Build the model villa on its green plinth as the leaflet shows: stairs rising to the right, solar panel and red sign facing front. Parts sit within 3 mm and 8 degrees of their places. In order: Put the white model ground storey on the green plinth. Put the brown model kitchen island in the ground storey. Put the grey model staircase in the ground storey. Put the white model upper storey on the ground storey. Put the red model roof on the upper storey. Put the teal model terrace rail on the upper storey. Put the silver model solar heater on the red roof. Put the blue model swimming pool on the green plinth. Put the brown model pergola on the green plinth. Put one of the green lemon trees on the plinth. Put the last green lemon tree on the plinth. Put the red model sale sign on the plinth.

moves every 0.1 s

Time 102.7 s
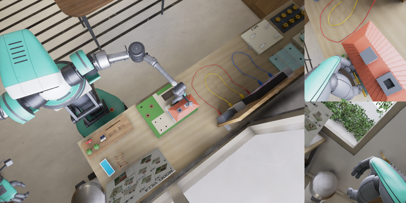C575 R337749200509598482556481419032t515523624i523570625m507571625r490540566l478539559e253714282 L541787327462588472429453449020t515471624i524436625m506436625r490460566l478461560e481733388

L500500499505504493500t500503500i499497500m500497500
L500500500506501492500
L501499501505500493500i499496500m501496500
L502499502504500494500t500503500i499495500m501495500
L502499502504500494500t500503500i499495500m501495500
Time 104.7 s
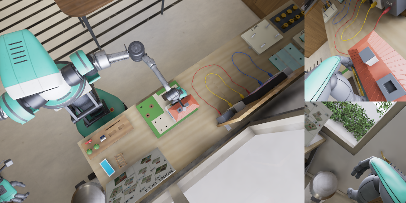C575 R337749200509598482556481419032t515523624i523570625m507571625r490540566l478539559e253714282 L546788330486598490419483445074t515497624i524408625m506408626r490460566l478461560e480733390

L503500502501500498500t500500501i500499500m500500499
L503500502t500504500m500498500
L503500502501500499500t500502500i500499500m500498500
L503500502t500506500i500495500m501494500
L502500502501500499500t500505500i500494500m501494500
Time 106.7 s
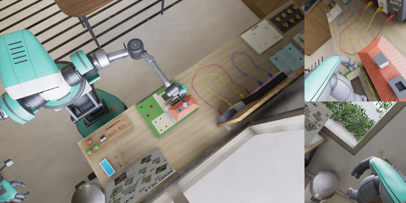C575 R337749200509598482556481419032t515523624i523570625m507571625r490540566l478539559e253714282 L544778333486598487421481442069t515495624i524411626m507411625r490460566l478461560e479732393

L484497499488492507500t500489500i500511500m500512500
L481497497487490509500t500489500i500512500m500512500
L480498495486490510500t500490500i500512500m500512500
L479499492486490511500t500491500i500510500m500507500
L479499491486490511500t500496500m500505500
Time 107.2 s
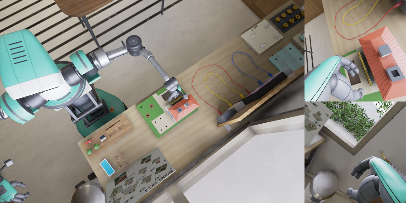C575 R337749200509598482556481419032t515523624i523570625m507571625r490540566l478539559e253714282 L534777330475589461437454437037t515480625i524428626m507427625r490460566l478461560e477733399

L478500489486490511500t500497500m500504500
L478501488487490511500t500500499m500501500
L478501485487489512500t500495499i499503499m500503499r500500499l501500499
L478502484488489512500t500498500i500501500m500501500r499500500l501500500
L478503483488489512500t500498500i500502500m500502500
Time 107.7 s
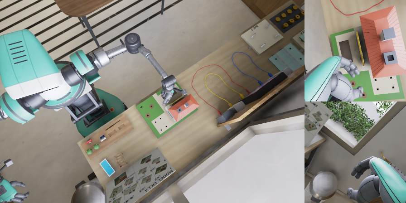C575 R337749200509598482556481419032t515523624i523570625m507571625r490540566l478539559e253714282 L522777322468571437460430441030t515476624i524431625m507431625r490460566l479461559e475734404

L478504482489489513500t500494499i500503499m500504499r500500498l500500498
L478504481490489513500t500500501i500499500m500499500r501500500l500501500
L479504481491489513500r500500501l500500501
L480505481491488514500t500503501l500500501
L480505481492488514500
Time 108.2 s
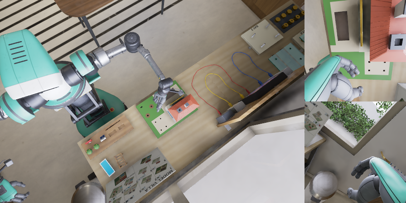C575 R337749200509598482556481419032t515523624i523570625m507571625r490540566l478539559e253714282 L511779311468551420491415449030t515476625i524431625m507430625r490460566l479461560e474735406

L480505481493488514500
L480505480493488514500
L481505481494488515500
L482505481495488515500
L483505482495488515500
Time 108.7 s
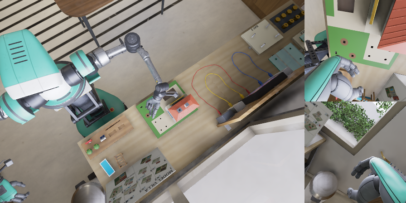C575 R337749200509598482556481419032t515523624i523570625m507571625r490540566l478539559e253714282 L501781301476535410524412459031t515476625i524430625m507430625r490460566l478461560e474735406

L483505482496487515500
L484505483496487515500
L484505483497488515500
L485505483497488515500
L486504483498488516500
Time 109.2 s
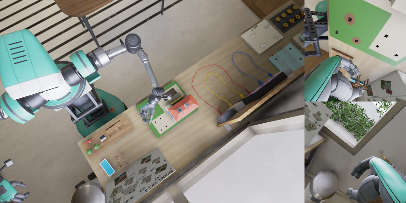C575 R337749200509598482556481419032t515523624i523570625m507571625r490540566l478539559e253714282 L494783292489525404555421473031t515476625i524430625m507430625r490460566l478461560e474736405

L486505484498488516500
L486504485499488516500
L487504486499488516500
L488503486499488516500
L488504486500489516500
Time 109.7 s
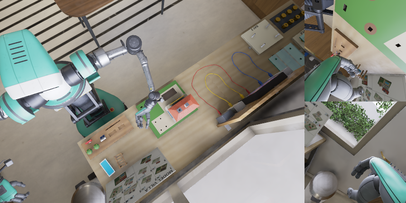C575 R337749200509598482556481419032t515523624i523570625m507571625r490540566l478539559e253714282 L487785284503523403580441488031t515476625i524430625m507430625r490460566l478461560e475737403

L488504486500489516500
L489504486500488516500
L489503487501488516500
L489503488501489516500
L490502488501489516500e504499494
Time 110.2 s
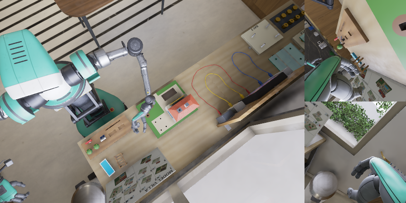C575 R337749200509598482556481419032t515523624i523570625m507571625r490540566l478539559e253714282 L482787277515528405594467505031t515476625i524430625m507430625r490460566l478461560e476738400

L491503488501489516500e503498494
L491501488501490515500
L494502493501493510500
L498500498500497504500
hold
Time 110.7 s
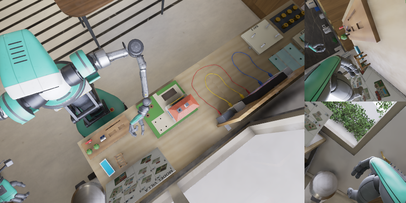C575 R337749200509598483556481419032t515523624i523570625m507571625r490540566l478539559e253713282 L480788274521533408597484517031t515476625i524430625m507430625r490460566l478461560e477738398

hold
hold
hold
L496501495500496506500
L493502491501491513500
L491502488502489517500
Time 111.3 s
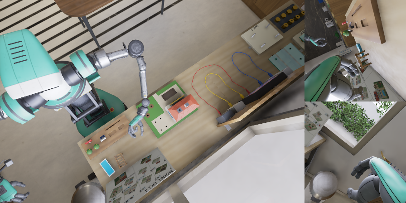C575 R337749200509598482556481419032t515523624i523570625m507571625r490540566l478539559e253713282 L478789271525536410597495524031t515476625i524430625m507430625r490460566l478461560e478738397

L491501488502489517500
L491501489502490517500
L492501490502490517500
L492500490502490517500
L491501490502489517500
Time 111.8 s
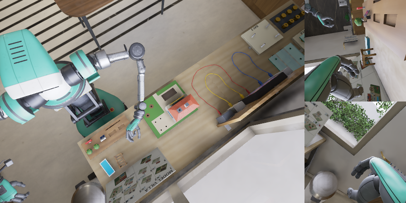C575 R337749200509598482556481419032t515523624i523570625m507571625r490540566l478539559e253713282 L474790266528548417588522542031t515476625i524430625m507430625r490460566l478461560e479739393

L491501490502489517500
L492500491502490516500
L492500491502490516500
L492500491503490517500
L491500491503490517500
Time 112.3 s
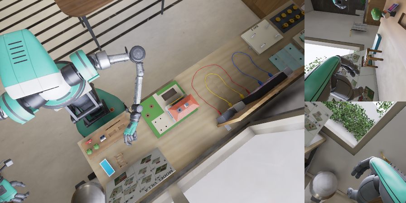C575 R337749200509598482556481419032t515523624i523570625m507571625r490540566l478539559e253713282 L469791262526561425569543558031t515476625i524430625m507430625r490460566l478461560e480743390

L491499491502490517500
L490500492503490517500
L490500493503491517500
L490499494503491517500
L490500494503490517500
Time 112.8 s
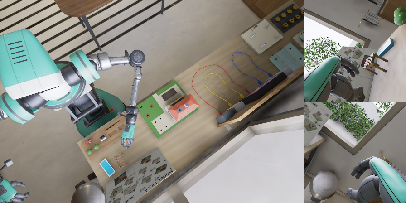C575 R337749200509598482556481419032t515523624i523570625m507571625r490540566l478539559e253713282 L464792258517572433542556571031t515476625i524430625m507430625r490460566l478461560e478754390

L490500494504490517500
L489500494504490517500
L488500495504490517500
L487501496504490517500e488528495
L486500497505491517500e488526494
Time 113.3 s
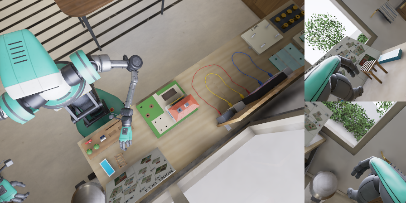C575 R337749200509598483556481419032t515523624i523570625m507571625r490540566l478539559e253713282 L457793256505580441511559580031t515476625i524430625m507430625r490460566l478461560e473768388

L484501498505491517500e489523493
L484501499505491516500
L482501500506491516500
L481501501507491516500
L480502502507491516500
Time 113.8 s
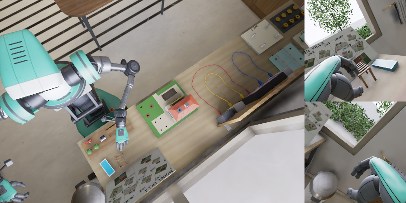C575 R337749200509598482556481419032t515523624i523570625m507571625r490540566l478539559e253714282 L448794257489586450482548586031t515476625i524430625m507430625r490460566l478461560e467778384

L479502504507491516500
L477502505508491516500
L476502507509491515500
L475502509510491515500
L473502512510491515500
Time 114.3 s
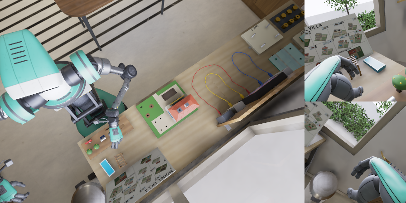C575 R337749200509598482556481419032t515523624i523570625m507571625r490540566l478539559e253714282 L435795261472587460457526586031t515476625i524430625m507430625r490460566l478461560e461787380

L472502514510491514500
L473501515510491512500
L475501516510492511500
L480500513508494508500
L486500510506496505500
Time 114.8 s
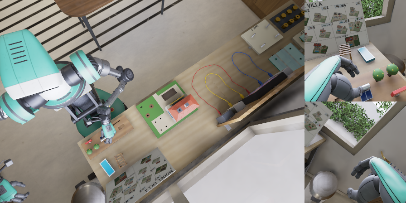C575 R337749200509598482556481419032t515523624i523570625m507571625r490540566l478539559e253714282 L423795268460586469442503581031t515476625i524430625m507430625r490460566l478461560e455792376

L493500505
L497500502501500501500
hold
hold
L499506499501500500500
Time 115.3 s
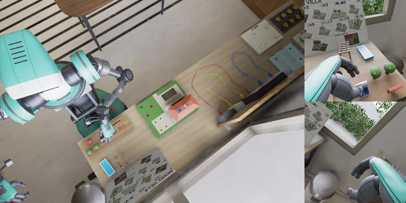C575 R337749200509598482556481419032t515523624i523570625m507571625r490540566l478539559e253714282 L421796269459586470441501581031t515476625i524430625m507430625r490460566l478461560e454793376

L498513498
L497518497
L496518497
L496516498
L497512499
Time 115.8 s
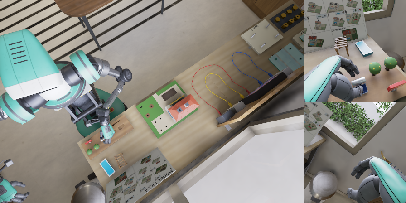C575 R337749200509598482556481419032t515523624i523570625m507571625r490540566l478539559e253714282 L420804268459586471441500581031t515476625i524430625m507430625r490460566l478461560e452795377

L499507499
hold
hold
Lt500495500i500503500m500503500
Lt500493500i500505500m500505500
Li500505500
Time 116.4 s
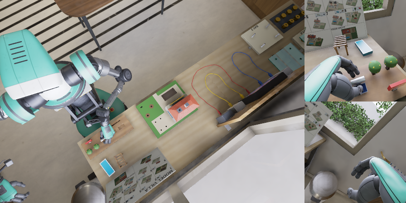C575 R337749200509598482556481419032t515523624i523570625m507571625r490540566l478539559e253714282 L419805268459586470441500581024t515473625i524433625m507433625r490460566l478461560e451795378

Lt500494500i500505500m500505500
Lt500495500i500505500m500505500
Lt500495500i500505500m500505500
Lt500495500i500505500m500505500
Lt500498499i500501500m500501500
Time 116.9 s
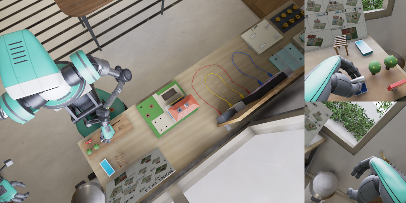C575 R337749200509598482556481419032t515523624i523570625m507571625r490540566l478539559e253714282 L419805268459586470441500581013t515467625i524439626m507439626r490460566l478461560e451795378

Lt500492497i499503498m499502498r500500499l500500499
Lt501486495i499505498m499505497r500500497l501500497
Lt501484495i499507498m499507497
Lt501486495i499507498r500500497l501499497
Lr500500497
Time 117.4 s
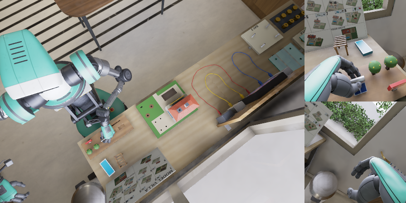C575 R337749200509598482556481419032t515523624i523570625m507571625r490540566l478539559e253714282 L419805268459586470441500581010t515465624i524440625m506439625r490460563l479460556e451795378

Ll500500498
Lr500500497l500500498
L500498500
L501492500r500499497l500499498
L504484499e507496494
L514480496e512492492
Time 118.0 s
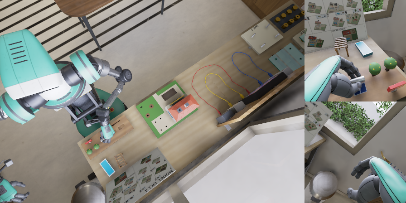C575 R337749200509598482556481419032t515523624i523570625m507571625r490540566l478539559e253714282 L420802267459586470441500581010t515465624i524440625m506439625r490459558l478459553e452794376

L526481493r500499498l500499498
L539482491
L547482489
L551481489r500499499
L552481491
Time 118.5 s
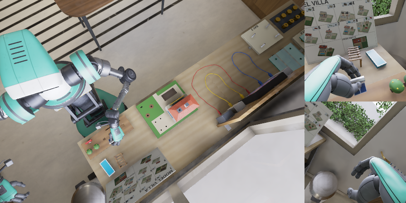C575 R337749200509598482556481419032t515523624i523570625m507571625r490540566l478539559e253714282 L439793263459586471442500581010t515465624i524440625m506439625r490458556l478458551e461788373

L552481493
L552482496
L552481499
L552481503500500499500
L551481506
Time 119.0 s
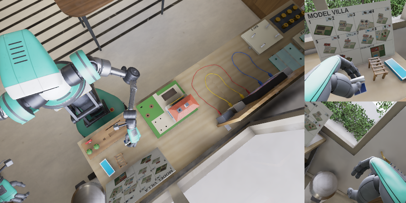C575 R337749200509598482556481419032t515523624i523570625m507571625r490540566l478539559e253714282 L466783261459587471442500581010t515465624i524440625m506439625r490458556l478458551e468780372

L550481510
L550481513
L549481517
L548482520500501499500
L547482522
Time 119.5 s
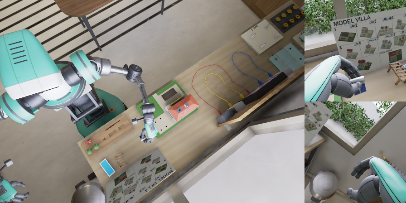C575 R337749200509598482556481419032t515523624i523570625m507571625r490540566l478539559e253714282 L492773268460587471443501582010t515465624i524440625m506439625r490458556l478458551e473772373

L546483524
L546483527
L544484529
L543485531
L542486532500500499500
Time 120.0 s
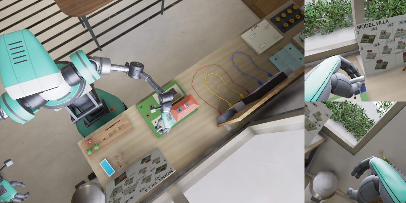C575 R337749200509598482556481419032t515523624i523570625m507571625r490540566l478539559e253714282 L515765281460587471443501582010t515465624i524440625m506439625r490458556l478458551e477765375

L542487533
L541487534501501499500
L540488536
L538491537
L537494537
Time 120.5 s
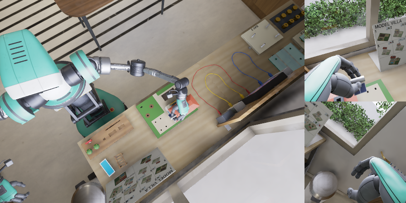C575 R337749200509598482556481419032t515523624i523570625m507571625r490540566l478539559e253714282 L536759299460587472444501583010t515465624i524440625m506439625r490458556l478458551e480755374

L532499533t502487496i498508497m500507497r499499500
L524504526
L514510515
L506513506
L501511500
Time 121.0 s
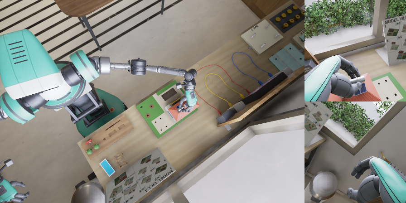C575 R337749200509598482556481419032t515523624i523570625m507571625r490540566l478539559e253714282 L547762310461588472444501583010t515465624i523440625m506440625r490457556l478458551e482750373

hold
L499500500500501499500
hold
L500499500500500500500
hold
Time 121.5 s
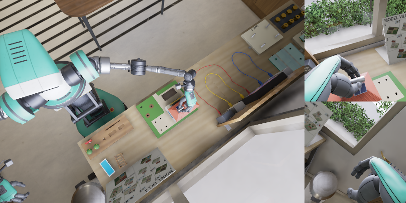C575 R337749200509598482556481419032t515523624i523570625m507571625r490540566l478539559e253714282 L547763310461588472444501583010t515465624i523440625m506440625r489457556l478458551e481751373

hold
hold
L500501499500499501500
L500502498500499502500
L500504498
L500504499
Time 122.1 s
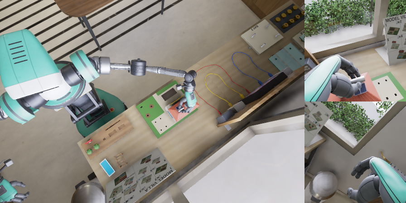C575 R337749200509598482556481419032t515523624i523570625m507571625r490540566l478539559e253714282 L547764309460587472443500583010t515465624i523440625m506440625r489457556l478458551e481751373

L500504501
L500503501
L500504501
L500504500
L500504500
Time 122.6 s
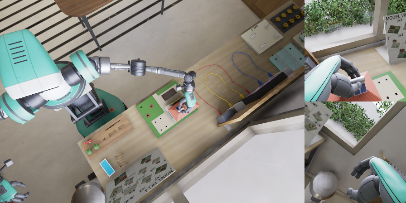C575 R337749200509598482556481419032t515523624i523570625m507571625r490540566l478539559e253714282 L547766310460587472443500582010t515465624i523440625m506440625r489457556l478458551e481752373

L500503500
L500502500
hold
hold
Lt500490497i499505498m500505498
Lt500497499i500502499m500502499
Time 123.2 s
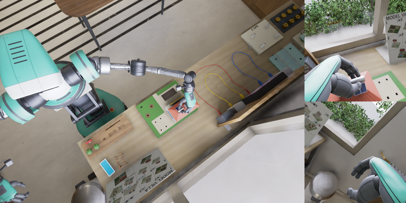C575 R337749200509598482556481419032t515523624i523570625m507571625r490540566l478539559e253714282 L547767309460587472443500582010t515465624i523440625m506440625r489457556l478458551e481752373

Lt500501500i500499500m500499500
Lt500501500i500499500
Lt500502500i500498500m500498500
Lt500502500i500498500m500497500
Lt500507500i500494500m500494500r500501501l500501501
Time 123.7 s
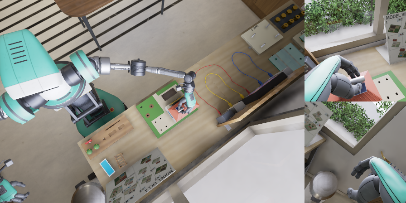C575 R337749200509598482556481419032t515523624i523570625m507571625r490540566l478539559e253714282 L547767309460587472443500582016t515469624i523437625m506436625r489457556l478458551e481752373

Lt500507500i500495500m500496500r500500503
Lt500505500r500501504l501502505
Lt500501500l501501503
Lr501503504l501501505
L501495501r500502504
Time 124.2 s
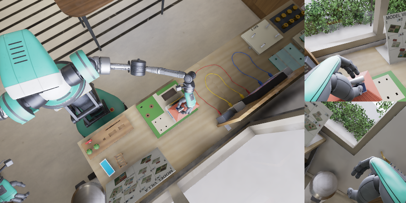C575 R337749200509598482556481419032t515523624i523570625m507571625r490540566l478539559e253714282 L547767309460587472443500582026t515474624i523433625m506433625r490460562l479461556e481752373

L502490502r500501505l500500504
L503484503r500500502l500500502
L504481503r500500502
L504481503l501500501
L503484502
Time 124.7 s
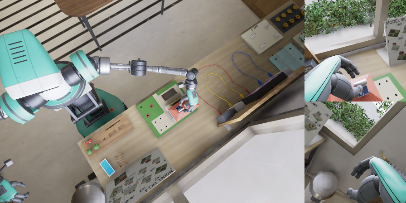C575 R337749200509598482556481419032t515523624i523570625m507571625r490540566l478539559e253714282 L549759311460587472443500582026t515474624i523433625m506433625r490460566l479461559e482747371

L501491501
hold
hold
hold
L495501493499502500500t500506500i500494501m500493501
L487503485499504499500t500511500i500488501m500488501
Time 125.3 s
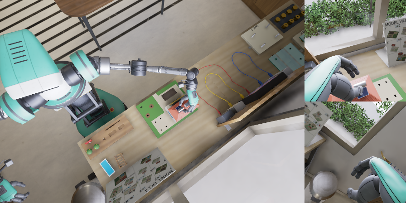C575 R337749200509598482556481419032t515523624i523570625m507571625r490540566l478539559e253714282 L548758309459587472445501583032t515477625i523429626m506429625r490460566l479461560e482746370

L478506474498507498500t500516500i500484500m500484500
L471507468498511498500t500517500i500484500m500484500
L465508463497514498500
L461507462497516497500e496515493
L459507462497518496500
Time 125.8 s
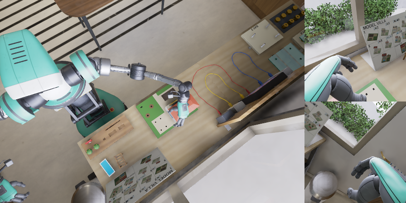C575 R337749200509598482556481419032t515523624i523570625m507571625r490540566l478539559e253714282 L531762292458588478465507593069t515496625i524411626m506411626r490460566l479461560e480755368

L459506462497518496500
L458506463497518496500
L458505464497519495500
L458504464497519495500
L457504464497518495500
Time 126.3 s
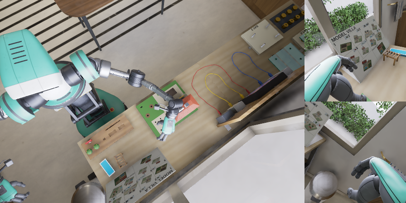C575 R337749200509598482556481419032t515523624i523570625m507571625r490540566l478539559e253713282 L509765274460591487498513599070t515496625i524411626m506411626r490460566l479461560e478760359

L456505465498517495500
L455505465499517494500
L455505465499516494500
L455506465499515495500
L455507466499514496500
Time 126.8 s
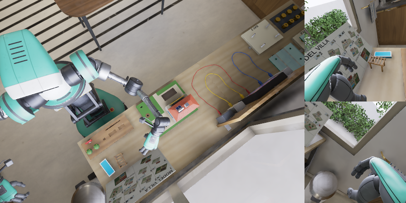C575 R337749200509598482556481419032t515523624i523570625m507571625r490540566l478539559e253713282 L486768257467594496528513595070t515496625i524411626m506411626r490460566l479461560e474763346

L455507467499513496500
L454508468499511496500
L454509469499510496500
L453510470499509496500
L453511471499509496500
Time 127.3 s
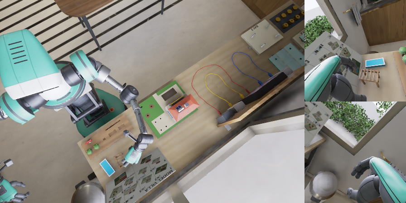C575 R337749200509598482556481419032t515523624i523570625m507571625r490540566l478539559e253713282 L463773241474597501546512588070t515496625i524411626m506411626r490460566l479461560e466765333

L453514472499508496500
L454516473500508497500e484501480
L454519474500508497500
L455522475499509496500
L457527477499510495500
